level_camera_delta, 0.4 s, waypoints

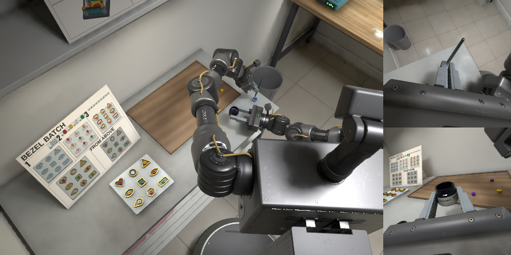R 241 1179 796, -96 0 30, 30 0 96, 42. L 349 1166 927, 64 77 9, 14 0 -99, 5. Base. Camera 1267, 4 86 52, 100 -4 0

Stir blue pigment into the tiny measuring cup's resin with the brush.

R500500499500500500491 L502500507500500500495 B500500500
